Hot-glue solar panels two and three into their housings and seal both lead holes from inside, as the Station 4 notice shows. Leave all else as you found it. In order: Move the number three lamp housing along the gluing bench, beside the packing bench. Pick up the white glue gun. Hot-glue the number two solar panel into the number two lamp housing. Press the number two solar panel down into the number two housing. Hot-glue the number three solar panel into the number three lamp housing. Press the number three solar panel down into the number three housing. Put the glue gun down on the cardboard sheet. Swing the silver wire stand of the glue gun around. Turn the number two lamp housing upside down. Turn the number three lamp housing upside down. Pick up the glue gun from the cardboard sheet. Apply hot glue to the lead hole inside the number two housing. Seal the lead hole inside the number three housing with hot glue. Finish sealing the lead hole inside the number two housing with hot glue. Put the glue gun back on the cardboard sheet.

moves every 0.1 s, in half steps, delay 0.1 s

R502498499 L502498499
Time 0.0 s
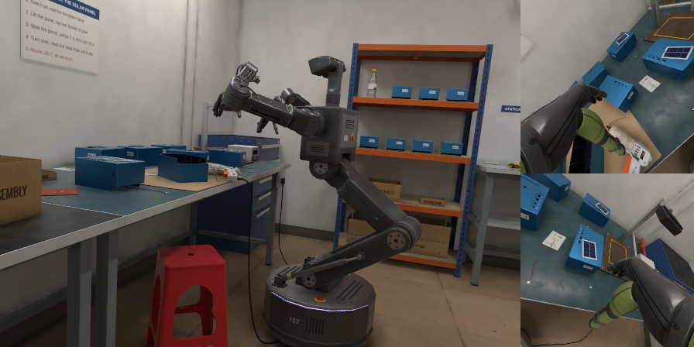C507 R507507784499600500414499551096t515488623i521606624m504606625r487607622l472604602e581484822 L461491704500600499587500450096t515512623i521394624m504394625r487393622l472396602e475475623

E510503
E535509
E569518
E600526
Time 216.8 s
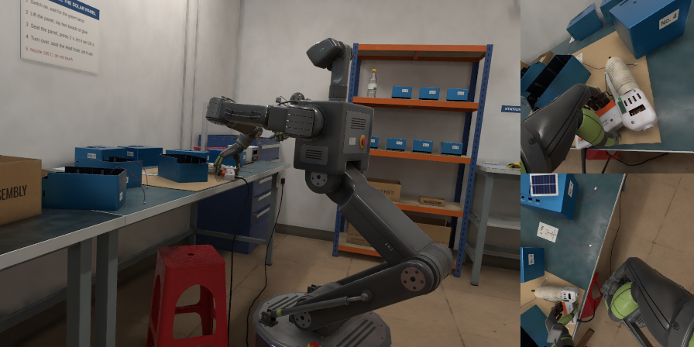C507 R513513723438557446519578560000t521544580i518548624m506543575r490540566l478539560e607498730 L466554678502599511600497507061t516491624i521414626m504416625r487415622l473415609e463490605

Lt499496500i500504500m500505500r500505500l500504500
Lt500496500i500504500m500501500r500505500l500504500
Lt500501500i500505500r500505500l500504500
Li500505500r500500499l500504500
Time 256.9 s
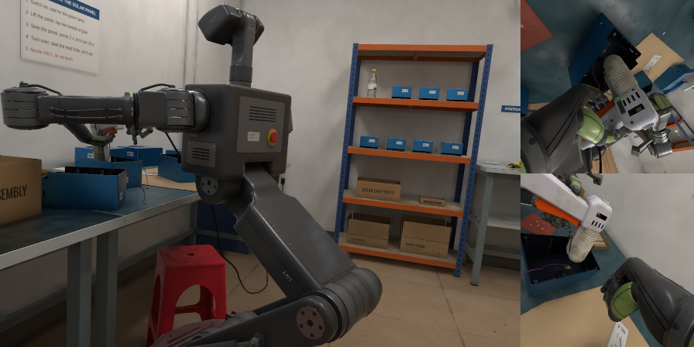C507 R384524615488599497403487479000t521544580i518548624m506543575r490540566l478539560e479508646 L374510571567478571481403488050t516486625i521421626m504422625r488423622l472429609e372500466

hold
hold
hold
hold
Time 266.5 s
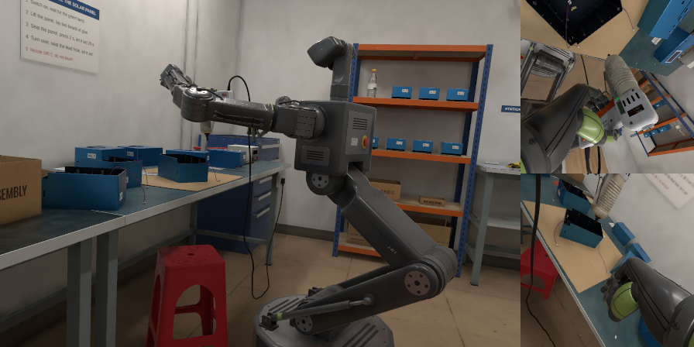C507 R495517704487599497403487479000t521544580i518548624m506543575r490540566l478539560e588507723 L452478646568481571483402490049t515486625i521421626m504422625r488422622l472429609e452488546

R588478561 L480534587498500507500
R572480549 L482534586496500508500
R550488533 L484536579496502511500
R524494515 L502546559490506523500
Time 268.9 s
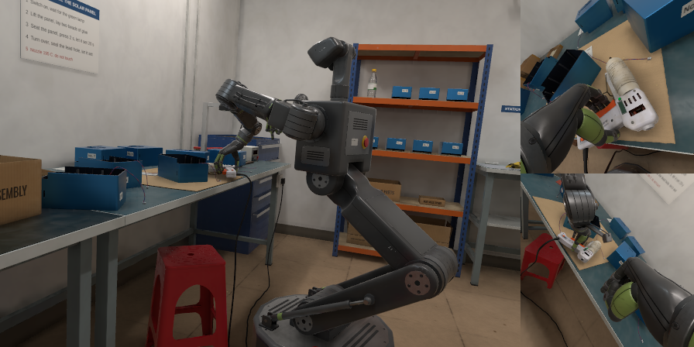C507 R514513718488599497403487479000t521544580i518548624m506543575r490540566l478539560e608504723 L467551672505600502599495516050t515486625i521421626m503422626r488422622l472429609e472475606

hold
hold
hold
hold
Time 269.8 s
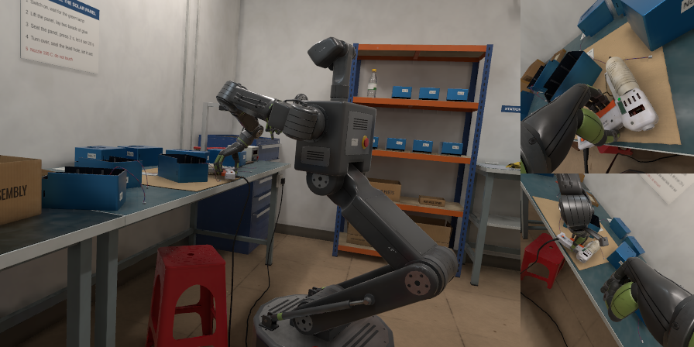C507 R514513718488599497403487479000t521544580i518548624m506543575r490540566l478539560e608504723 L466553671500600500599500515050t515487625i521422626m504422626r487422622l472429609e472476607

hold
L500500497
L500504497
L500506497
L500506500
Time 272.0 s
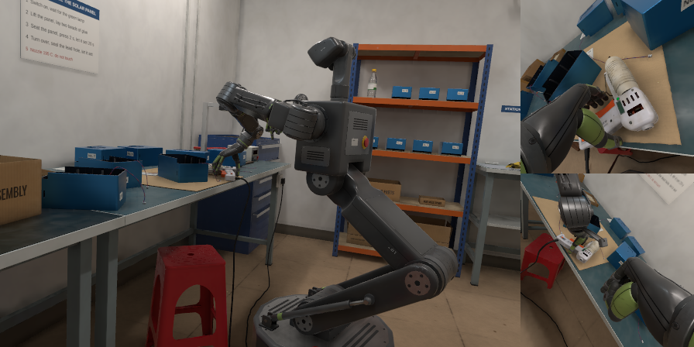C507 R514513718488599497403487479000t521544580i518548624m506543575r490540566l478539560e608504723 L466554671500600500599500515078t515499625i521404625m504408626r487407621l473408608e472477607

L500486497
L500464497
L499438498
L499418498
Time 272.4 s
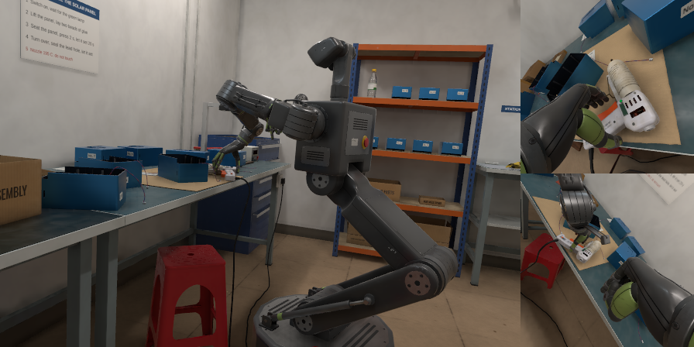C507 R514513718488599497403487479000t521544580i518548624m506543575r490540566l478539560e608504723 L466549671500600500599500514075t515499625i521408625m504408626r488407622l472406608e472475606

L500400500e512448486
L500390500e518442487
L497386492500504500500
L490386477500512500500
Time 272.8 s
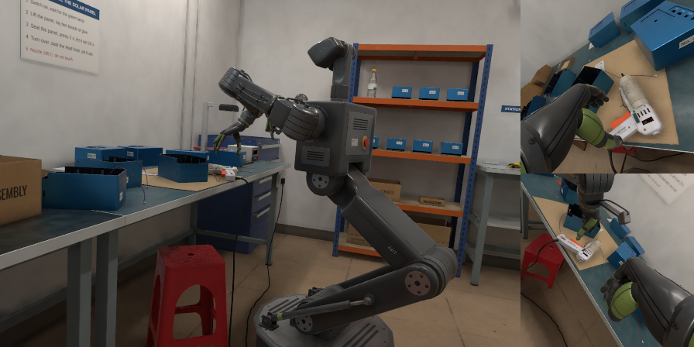C507 R514513718488599497403487479000t521544580i518548624m506543575r490540566l478539560e608504723 L466528671500600500599500514075t515499625i521408625m504408626r488407622l472406608e474465603

L482408456500526500500
L475440434500538500500
L470466420500544500500e458480387
L469478416500548500500e460492380
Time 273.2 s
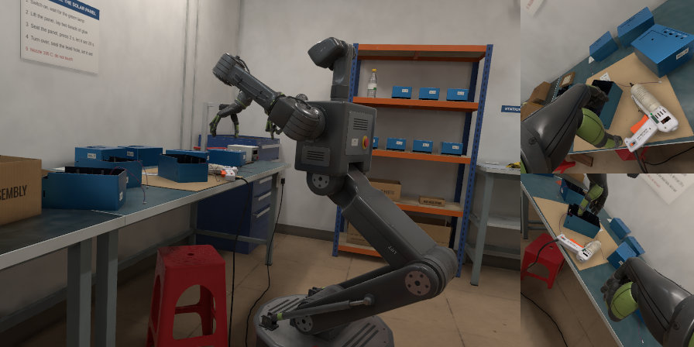C507 R514513717488599497403487479000t521544580i518548624m506543575r490540566l478539560e608504723 L462512661500600500600500493075t515499625i521408625m504408626r488407622l472406608e470455588

L470480417500548500500
L472480419500546500500
L470480417500546500500
L469480418500548500500
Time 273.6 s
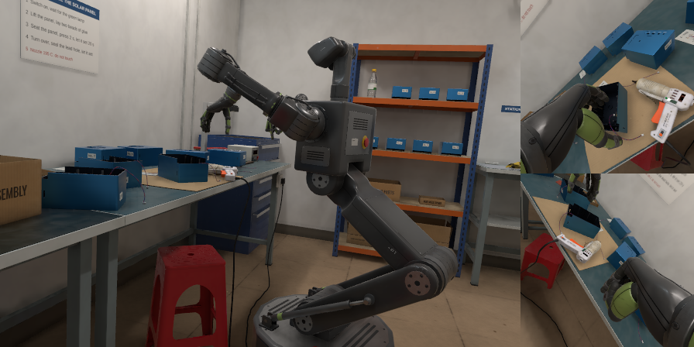C507 R514513717488599497403487479000t521544580i518548624m506543575r490540566l478539560e608504723 L455507644499600500591501459075t515499625i521408625m504408626r488407622l472406608e462456561

L469480418498548501500
L469482416498546501500e506542388
L470480417500546500500e513544398
L469480418500546500500e518546407
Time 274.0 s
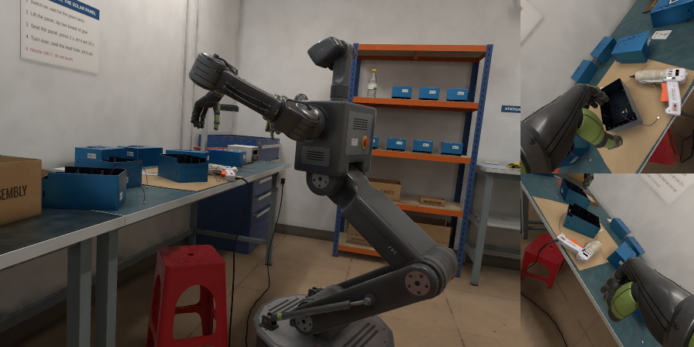C507 R514513717488599497403487479000t521544580i518548624m506543575r490540566l478539560e608504723 L449504626499600500571501430075t515499625i521408625m504408626r488407622l472406608e461465536

L472482426500542500500
L478486441498534501500
L487490462498522501500
hold
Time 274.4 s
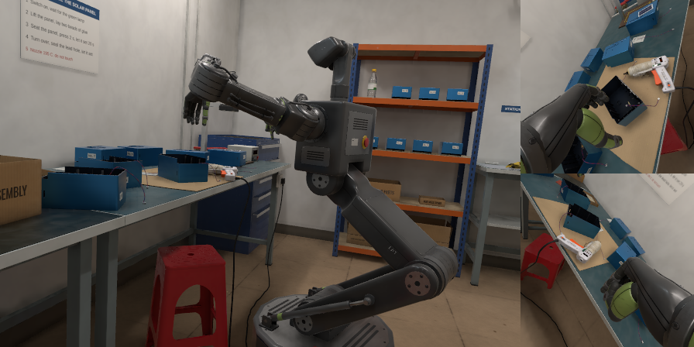C507 R514513717488599497403487479000t521544580i518548624m506543575r490540566l478539560e608504723 L443501612499600501549501413075t515499625i521408625m504408626r488407622l472406608e464474519

hold
hold
hold
hold
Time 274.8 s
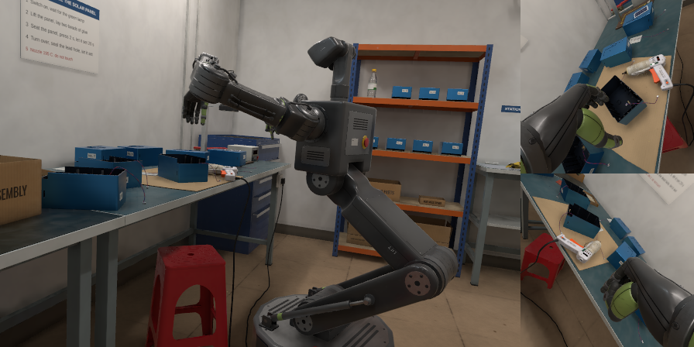C507 R514513717488599497403487479000t521544580i518548624m506543575r490540566l478539560e608504723 L443500611499600500547501412075t515499625i521408625m504408626r488407622l472406608e465475518

B499506500
B498517500
B497531500
B496542500
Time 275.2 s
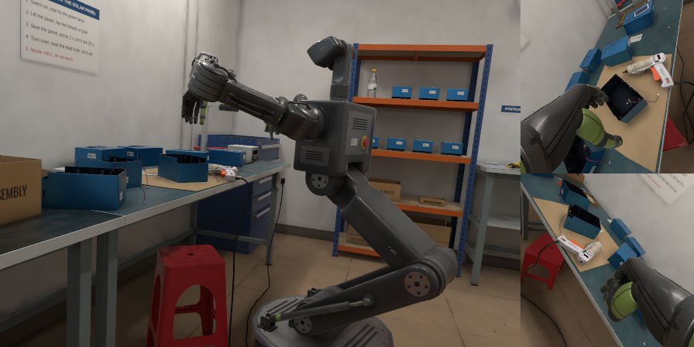C507 R512513715487599496403487479000t521544580i518548624m506543575r490540566l478539560e607504720 L441500609499600500547500412075t515499625i521408625m504408626r488407622l472406608e463475516

B495551500
B494559500
L502498499 B494563499
B494565499
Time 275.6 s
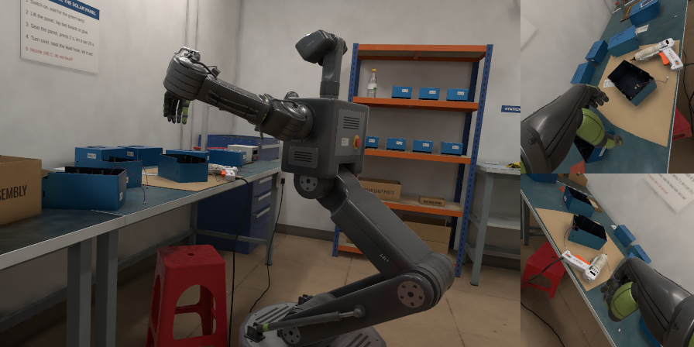C507 R500513694488599497403487478000t521544580i518548624m506543575r490540566l478539560e596504702 L429501588499600500547500412075t515499625i521408625m504408626r488407622l472406608e452475497

B494563500
B494560500
B495555500
B495547500
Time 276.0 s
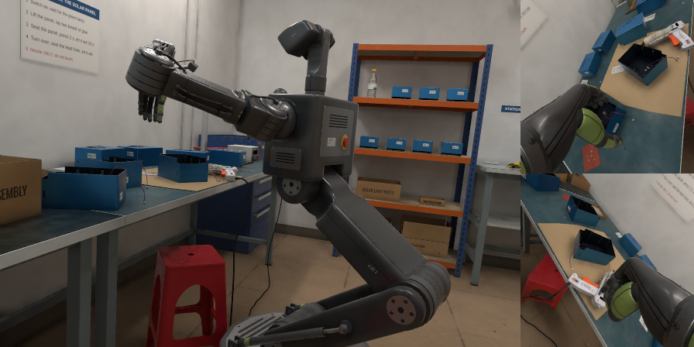C507 R486513671488599497403487479000t521544580i518548624m506543575r490540566l478539560e582504679 L414501565499600500547501412075t515499625i521408625m504408626r488407622l472406608e438475474

B496537500
B497525500
B499513500
B503506500
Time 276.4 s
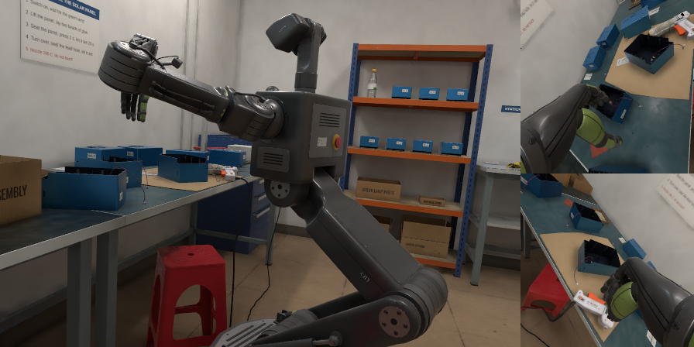C507 R478513658488599497403488479000t521544580i518548624m506543575r490540566l478539560e573504664 L407501552500600501547501412075t515499625i521408625m504408626r488407622l472406608e429475460

B511510499
B520522499
L489504496 B529533499
B536541499
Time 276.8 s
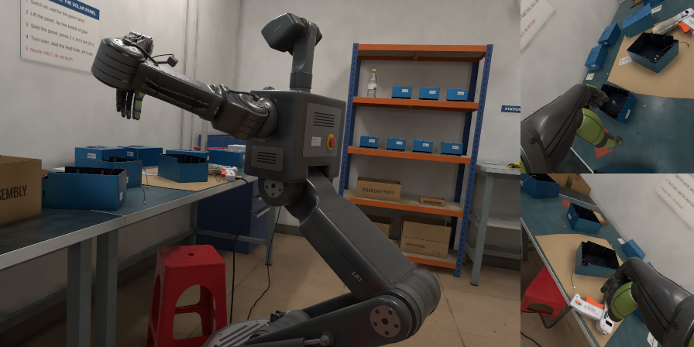C507 R472513658487599497403486479000t521544580i518548624m506543575r490540566l478539560e567504663 L401500552498600500547501412075t515499625i521408625m504408626r488407622l472406608e423475458

B539545499
B539545499
B537542499
B532536499
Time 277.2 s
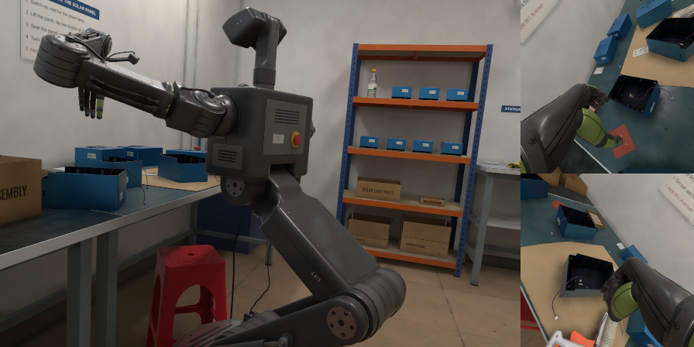C507 R446513652488599497403488479000t521544580i518548624m506543575r490540566l478539560e543504657 L374501546500600500547501412075t515499625i521408625m504408626r488407622l472406608e399475454

B524527500
B515516500
hold
hold
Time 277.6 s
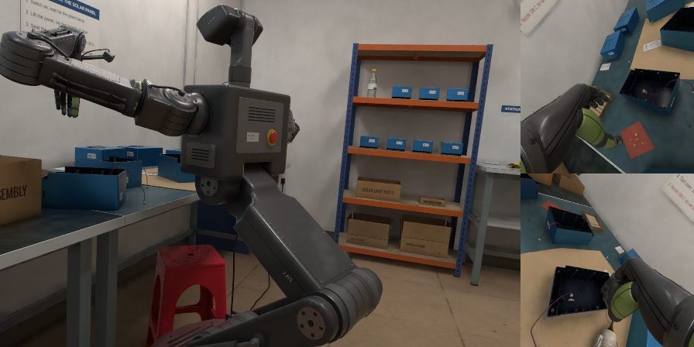C507 R432513649488599497403488479000t521544580i518548624m506543575r490540566l478539560e528504654 L360501544500600500547501411075t515499625i521408625m504408626r488407622l472406608e382475451

hold
hold
hold
hold
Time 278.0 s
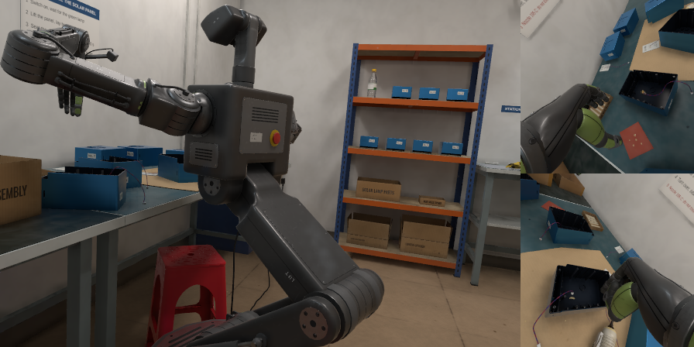C507 R434513650487599497403487479000t521544580i518548624m506543575r490540566l478539560e528504654 L362500544499600500546501411075t515499625i521408625m504408626r488407622l472406608e383475451

hold
hold
hold
hold
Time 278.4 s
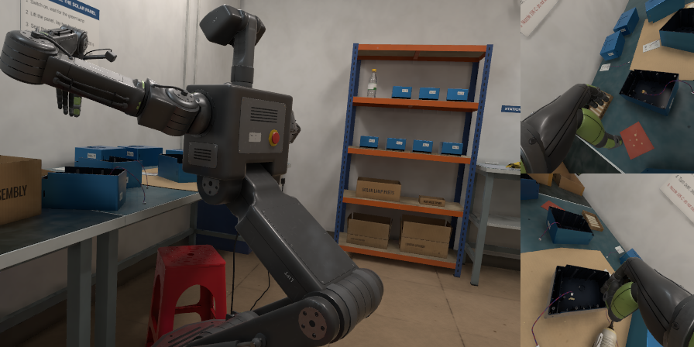C507 R433513650488599497403487479000t521544580i518548624m506543575r490540566l478539560e528504654 L361500544499600500546501411075t515499625i521408625m504408626r488407622l472406608e382475451

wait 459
Rt500501504i499505502m500500502
Rt499496522i499521504m499502515r500499507l500499502
Rt497476540i501541503m498516536r499505531l501498519
Rt495452538i502550499m498548546r497536553l498515542
Rt496449521i504538497m499558534r496563546l494551544
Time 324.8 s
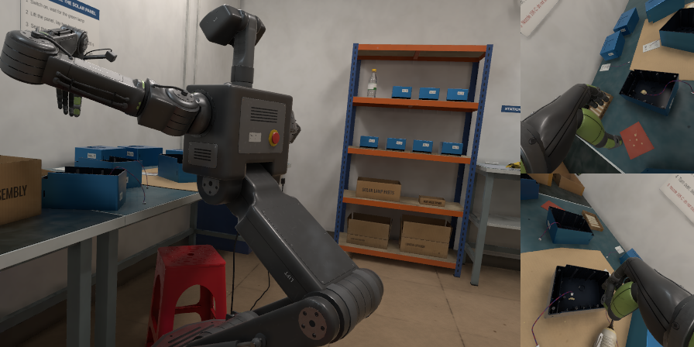C507 R433513650488599497403487479000t520540602i517564628m505545591r491538577l478537564e528504654 L361500544499600500546501411075t515499625i521408625m504408626r488407622l472406608e382475451

Rt498468505i503524495m500540514r498556524l494563525
Rt499485499m500520501r502535503l496548502
Rt499494499m500509500r501514498l500520495
Rl500509496
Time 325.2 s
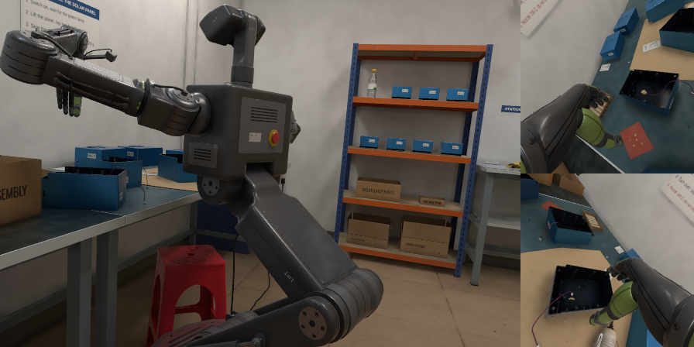C507 R433513650488599497403487479094t516492624i520601626m504599625r487600623l472596607e528504654 L361500544499600500546501411075t515499625i521408625m504408626r488407622l472406608e382475451

hold
hold
hold
hold
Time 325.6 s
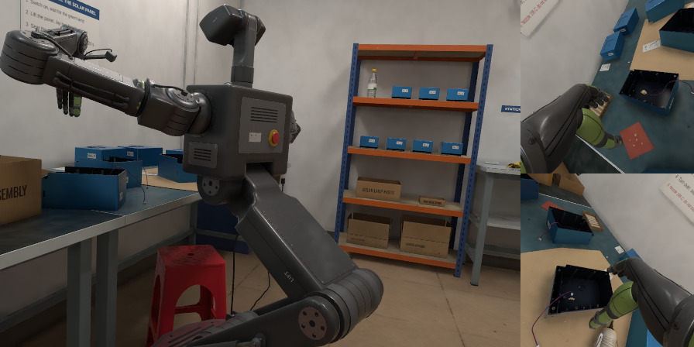C507 R433513650488599497403487479096t515488623i520602625m504606626r487606622l472603603e528504654 L361500544499600500546501411075t515499625i521408625m504408626r488407622l472406608e382475451

hold
hold
hold
hold
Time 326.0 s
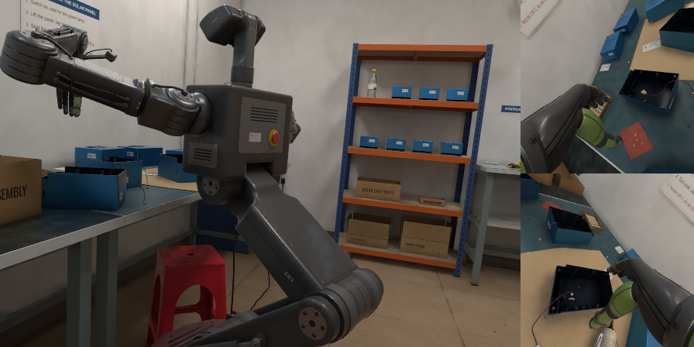C507 R433513650488599497403487479096t515488623i520602625m504606626r487606622l472603603e528504654 L361500544499600500546501411075t515499625i521408625m504408626r488407622l472406608e382475451

hold
hold
hold
hold
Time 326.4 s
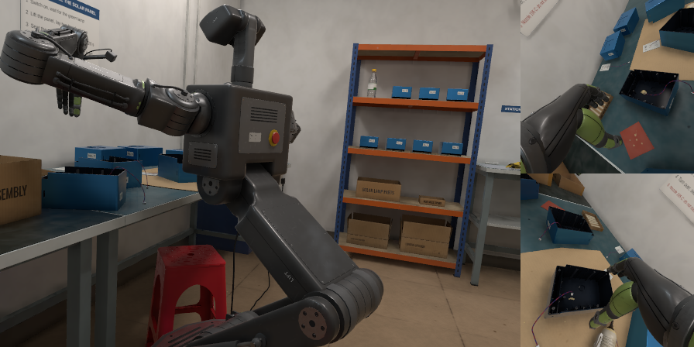C507 R433513650488599497403487479096t515488623i520602625m504606626r487606622l472603603e528504654 L361500544499600500546501411075t515499625i521408625m504408626r488407622l472406608e382475451

done
